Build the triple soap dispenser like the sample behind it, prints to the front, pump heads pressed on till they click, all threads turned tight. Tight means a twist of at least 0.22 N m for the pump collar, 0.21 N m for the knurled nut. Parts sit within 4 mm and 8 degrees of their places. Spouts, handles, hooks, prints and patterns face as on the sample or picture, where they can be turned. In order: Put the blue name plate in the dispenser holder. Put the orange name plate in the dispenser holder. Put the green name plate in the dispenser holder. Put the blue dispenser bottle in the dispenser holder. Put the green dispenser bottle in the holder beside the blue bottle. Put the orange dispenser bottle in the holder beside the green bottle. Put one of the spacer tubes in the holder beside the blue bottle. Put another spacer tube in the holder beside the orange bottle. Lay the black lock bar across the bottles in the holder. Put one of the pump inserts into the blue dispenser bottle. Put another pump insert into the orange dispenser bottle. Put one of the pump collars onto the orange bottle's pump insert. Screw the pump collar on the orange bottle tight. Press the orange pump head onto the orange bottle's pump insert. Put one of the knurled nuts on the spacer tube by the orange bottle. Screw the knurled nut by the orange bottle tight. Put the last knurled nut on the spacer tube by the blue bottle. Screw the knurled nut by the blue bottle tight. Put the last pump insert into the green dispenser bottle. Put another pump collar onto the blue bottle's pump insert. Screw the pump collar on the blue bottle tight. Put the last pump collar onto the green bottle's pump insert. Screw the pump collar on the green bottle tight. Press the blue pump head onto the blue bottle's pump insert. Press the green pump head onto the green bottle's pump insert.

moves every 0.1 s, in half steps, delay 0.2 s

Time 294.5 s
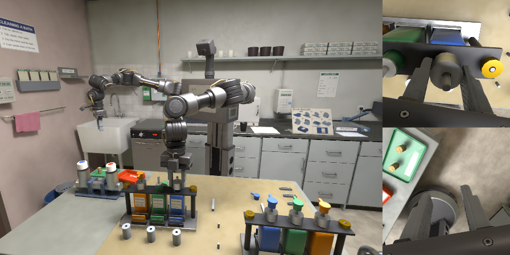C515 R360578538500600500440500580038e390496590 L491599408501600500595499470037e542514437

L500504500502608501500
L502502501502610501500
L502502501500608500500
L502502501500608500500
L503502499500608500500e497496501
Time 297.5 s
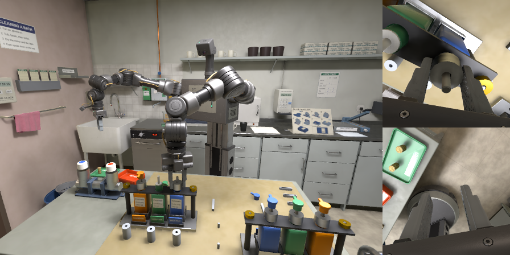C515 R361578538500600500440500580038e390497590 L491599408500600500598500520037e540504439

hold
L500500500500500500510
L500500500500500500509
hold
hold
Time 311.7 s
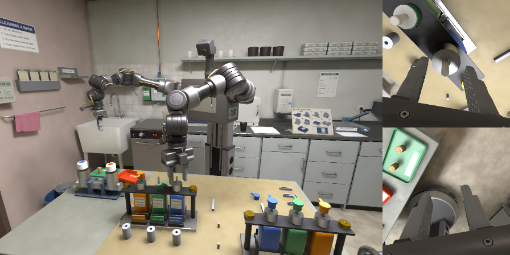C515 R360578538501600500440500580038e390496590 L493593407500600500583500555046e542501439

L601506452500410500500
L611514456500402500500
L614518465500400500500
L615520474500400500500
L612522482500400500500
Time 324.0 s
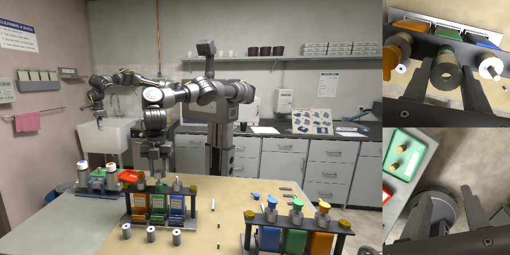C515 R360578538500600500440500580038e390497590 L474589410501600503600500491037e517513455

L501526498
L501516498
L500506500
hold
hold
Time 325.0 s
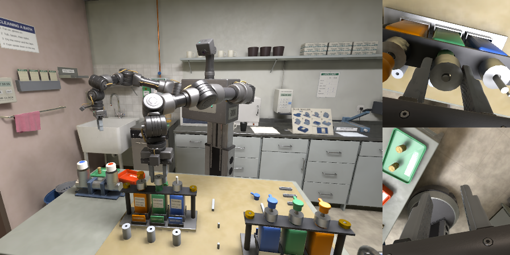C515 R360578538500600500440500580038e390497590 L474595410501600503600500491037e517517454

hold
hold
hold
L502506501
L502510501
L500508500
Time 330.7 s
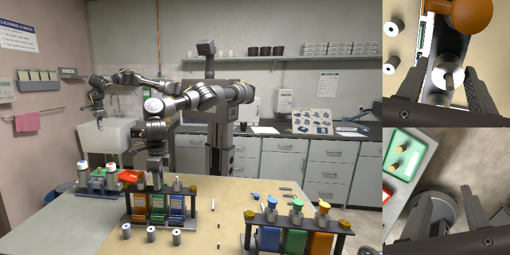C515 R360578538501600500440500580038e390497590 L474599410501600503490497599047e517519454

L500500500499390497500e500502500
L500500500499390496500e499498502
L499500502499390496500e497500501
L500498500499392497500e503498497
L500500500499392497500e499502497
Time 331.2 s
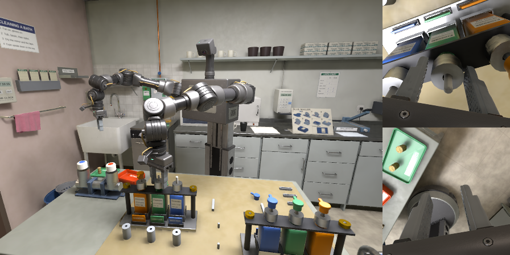C515 R361578538500600500440500580038e390497590 L474598410501600503409499542047e517519454

L502500501499390496500e497502503
L502500501499392496500e499500504
L500498500499392497500e503498499
L500500500499390497500e504498499
L500500500501390496500e497500501
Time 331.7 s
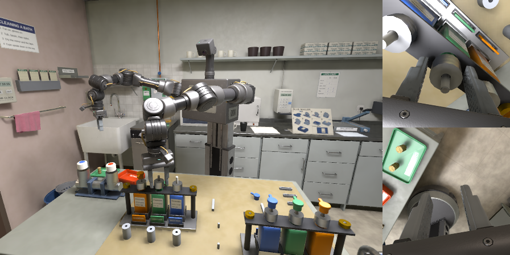C515 R360578538500600500440500580038e390497590 L474598410500600503417502445047e517519454

L500500500501392496500e499498502
L500500500499390497500e502502501
L502498501499390497500e503502499
L502500501499390496500e499500502
L500500500499392496500e501496503
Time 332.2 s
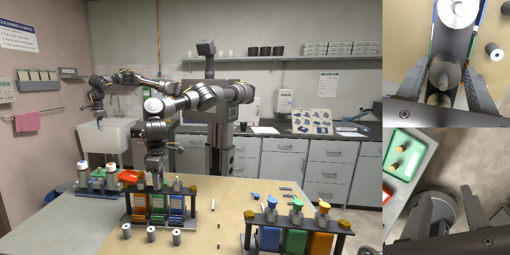C515 R360578538501600500440500580038e390497590 L474598410500600503506503400047e517519454

L500500500499392497500e500502500
L500498500499390497500e501500498
L502500501501394496500e494506504
L502502501501420498500
L500502500498452499500
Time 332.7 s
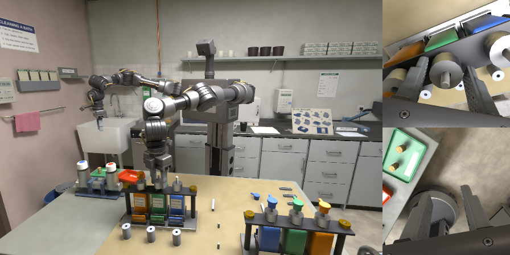C515 R360578538500600500440500580038e390497590 L474598410501600503588501452047e516520455

L500502500500478500500
L500500500
hold
L501500498500500500482
hold
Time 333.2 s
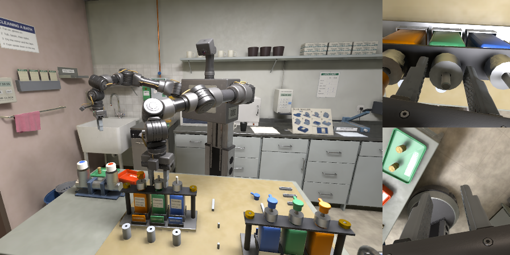C515 R360578538500600500440500580038e390497590 L474599410500600503596501474047e515522456

hold
hold
L499498502500502500500
L500500500500516500500
L500502500500536500500
L502502501501566503500
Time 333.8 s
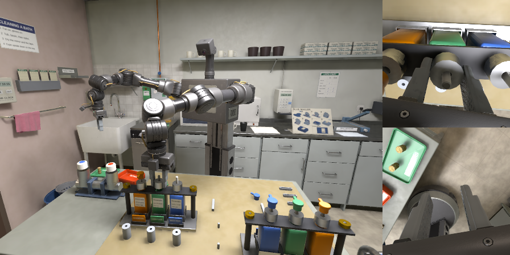C515 R360578538501600500440500580038e390497590 L474599410501600503596500472037e515521456

L502502501501592504500
L500502500501604504500
L500502500503608503500
L500502500502608505500e511488491
L501502503502608505500e507500492
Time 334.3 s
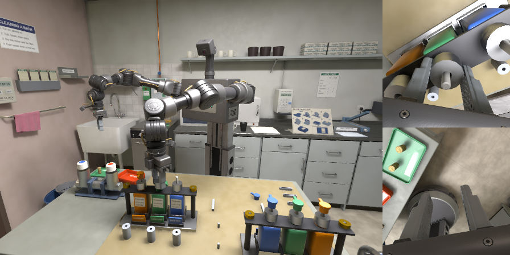C515 R361578538500600500440500580038e390497590 L474599410501600502550501413037e519515452

L502502501505608504500e501500496
L502502501505608504500e501500496
L502502501503606503500e499506497
L502502501503608503500e499506502
L503502499503608503500e501504498
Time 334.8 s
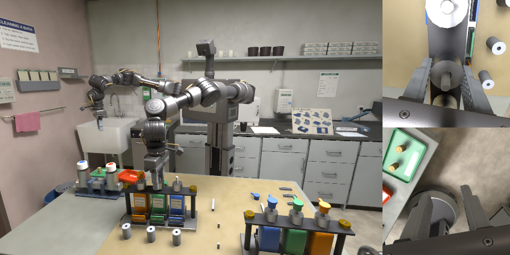C515 R360578538501600500440500580038e390497590 L474599410501600502452502412037e520514452

L503500499503608503500e501502498
L503500499503608503500e500500500
L503500499503608503500e499500497
L503500499501608503500e499498502
L501500498501608504500e500504500
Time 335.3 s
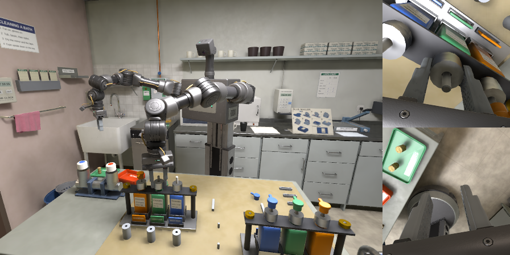C515 R360578538501600500440500580038e390497590 L474599410501600503400501495037e520514452

L500500500501606504500e502504501
L498500499501608504500e503498499
L498500499502610505500e503498499
L497500501502608505500e501502496
L497500501502606505500e503500497
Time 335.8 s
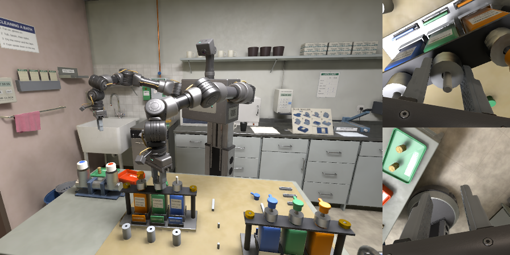C515 R361578538500600500440500580038e390497590 L474599410501600502444499583037e520514452

L497500501503606503500e499498496
L497498503505608504500e499496502
L499498504505608504500e501500498
L498498506505608504500e501498496
L498498506505608504500
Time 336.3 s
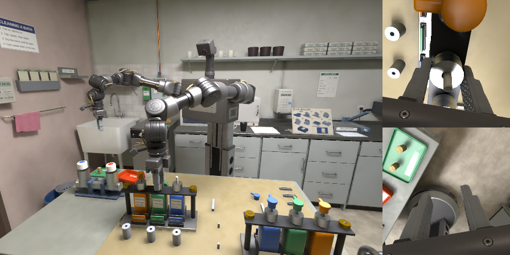C515 R361578538500600500440500580038e390497590 L474599409501600502540498592037e520513451

L500498506503608503500
L501498504503602503500
L501498503504562501500
L501498503502522501500
hold
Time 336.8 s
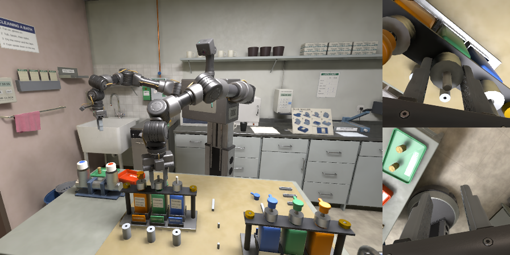C515 R360578538500600500440500580038e390497590 L474599410500600503598499519037e521510451

hold
hold
hold
L502498501501500498510
L502498501501500498509
hold
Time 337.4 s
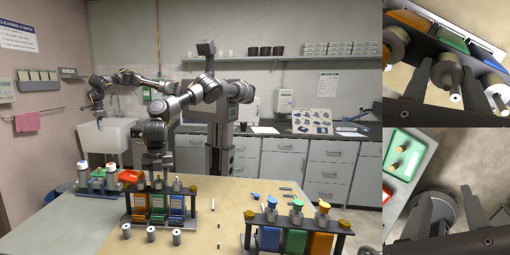C515 R360578538501600500440500580038e390497590 L474599410500600503599499516037e521510451

hold
L500500500500476500500
L500500500501432498500
L500500500501402498500e492532506
L500500500499394497500
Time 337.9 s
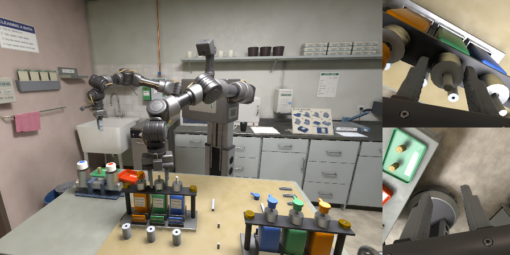C515 R361578538500600500440500580038e390497590 L474599410501600503597499523046e521511451

L502500501499394496500
L501500503499392496500
L499500502499392496500e483520513
L500500500499394496500e493508508
L500500500499394497500e500502500
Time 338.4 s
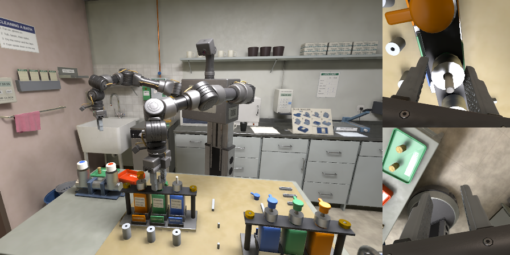C515 R360578538500600500440500580038e390497590 L474599410500600503526497597046e517520454

L500500500499394497500e503498499
L503500499499394496500e501496498
L502500501499394496500e499500502
L500498500499392497500e500502500
L498498499499392497500e500500500
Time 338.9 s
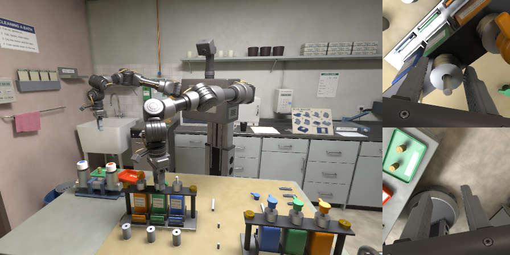C515 R361578538500600500440500580038e390497590 L474599410501600503432498574046e516520454

L500500500499392496500e499500504
L502500501499394496500e497500501
L500500500499392497500e501500498
L500500500499392497500e504498499
L502500501499392497500e501502498
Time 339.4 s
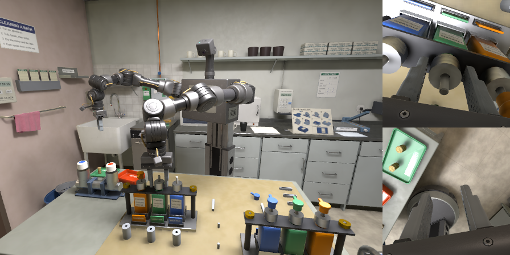C515 R360578538500600500440500580038e390497590 L474599410501600503402501481046e516520454

L500500500499392497500e497504501
L502500501501392496500e502498501
L500500500501392496500e500498500
L500498500499392496500e499500504
L499500502499394497500e500502500
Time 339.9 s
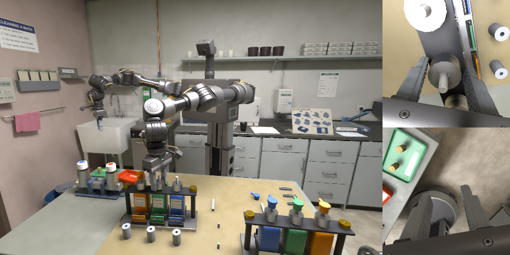C515 R360578538501600500440500580038e390497590 L474599410501600503465503406046e516520454

L502500501499394497500e504500499
L503500499499392496500e501496498
L502500501499392496500e497500501
L500498500499392497500e497504501
L500500500501410498500e500502500
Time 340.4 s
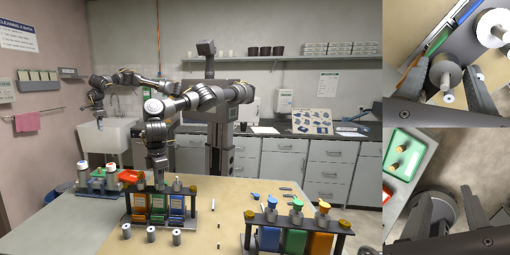C515 R361578538500600500440500580038e390497590 L474599410501600503561502421046e516520455

L500502500501436498500
L500502500500464500500
hold
L500498500500498500500
hold
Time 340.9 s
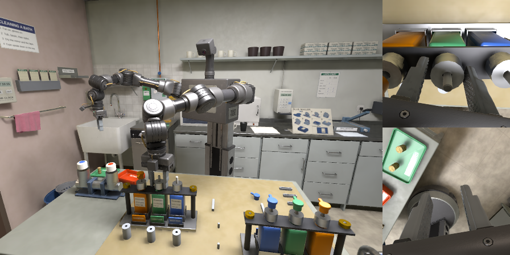C515 R360578538501600500440500580038e390497590 L474600410500600504596501472046e515522455

L500498500500500500483
hold
hold
hold
hold
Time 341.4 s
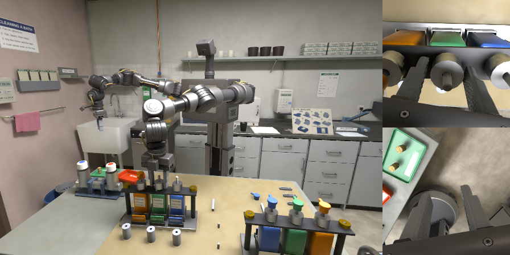C515 R360578538501600500440500580038e390497590 L474599410500600504596501472038e515521455

hold
L500502500500510500500
L500504500500524500500
L502504501499550502500
L502504501499582502500
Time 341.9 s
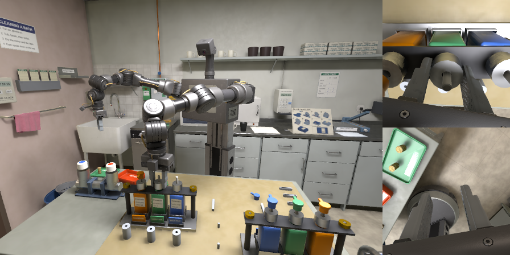C515 R361578538500600500440500580038e390497590 L474599410501600503593501464037e516521455

L500504500501602503500
L501504498501606503500
L500504500501608504500e511488491
L500504500502608505500e505500493
L500504500502608505500e504504495
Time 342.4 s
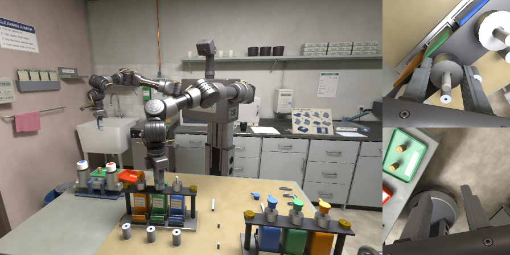C515 R360578538500600500440500580038e390497590 L474599410501600502529502404037e519515452

L500504500502608505500
L500504500503608503500e500500500
L502504501503610503500e500504500
L501504503503610503500e500506500
L502502501503608503500e500504500
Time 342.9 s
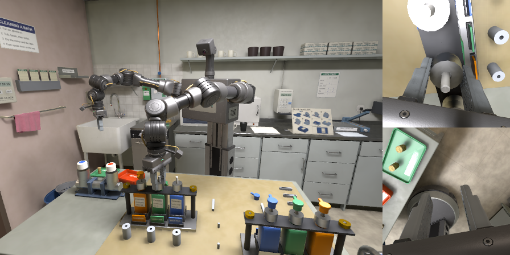C515 R361578538500600500440500580038e390497590 L474599410501600502434502425037e520514452

L502502501503608503500e500502500
L502502501503608503500e498502499
L500502500501608504500e503502499
L500502500501608504500e501506498
L500502500502608505500e503502499
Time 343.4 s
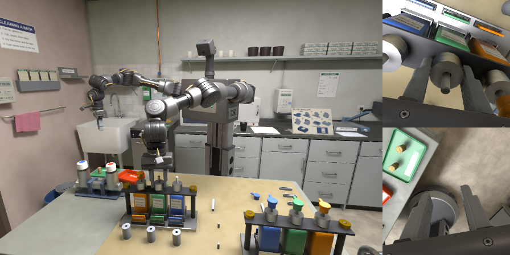C515 R360578538500600500440500580038e390496590 L474600410501600503402500518037e520514452

L498502499502610505500e504498499
L497502501502608505500e503500497
L497502501502608505500e503500497
L497502501502608505500e504500499
L499500502504608506500e504502499
